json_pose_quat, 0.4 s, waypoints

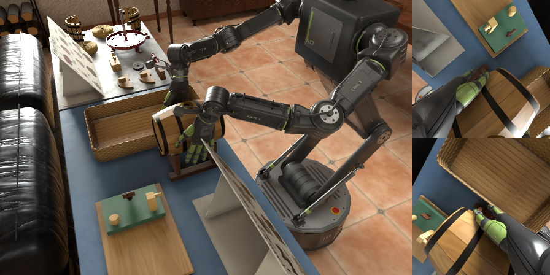R 639 -12 932, 13 86 -50, 14 -51 -85, 48, tips 66 88 87, 34 146 93, 6 157 98, -23 148 94, -51 119 87. L 631 56 937, 10 -88 -47, -15 -48 86, 46, tips 67 -89 86, 35 -145 95, 6 -155 101, -23 -148 93, -49 -124 82. Base. Camera 876 830 1628, -28 -69 -67, -92 39 -2
{"right": {"position": [0.639, -0.012, 0.932], "rotation": [0.492, -0.865, -0.031, -0.092], "gripper": 0.048, "thumb": [0.066, 0.088, 0.087], "index": [0.034, 0.146, 0.093], "middle": [0.006, 0.157, 0.098], "ring": [-0.023, 0.148, 0.094], "little": [-0.051, 0.119, 0.087]}, "left": {"position": [0.631, 0.056, 0.937], "rotation": [0.508, 0.856, -0.040, 0.080], "gripper": 0.046, "thumb": [0.067, -0.089, 0.086], "index": [0.035, -0.145, 0.095], "middle": [0.006, -0.155, 0.101], "ring": [-0.023, -0.148, 0.093], "little": [-0.049, -0.124, 0.082]}, "base": [0.000, 0.000, 0.000]}

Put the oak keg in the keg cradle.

{"right": {"position": [0.638, -0.027, 0.932], "rotation": [0.490, -0.867, -0.033, -0.086], "gripper": 0.053, "thumb": [0.070, 0.083, 0.090], "index": [0.035, 0.146, 0.093], "middle": [0.006, 0.158, 0.097], "ring": [-0.023, 0.148, 0.093], "little": [-0.050, 0.123, 0.083]}, "left": {"position": [0.631, 0.072, 0.938], "rotation": [0.507, 0.858, -0.037, 0.075], "gripper": 0.049, "thumb": [0.066, -0.085, 0.091], "index": [0.034, -0.146, 0.093], "middle": [0.006, -0.157, 0.097], "ring": [-0.024, -0.149, 0.092], "little": [-0.050, -0.124, 0.081]}}
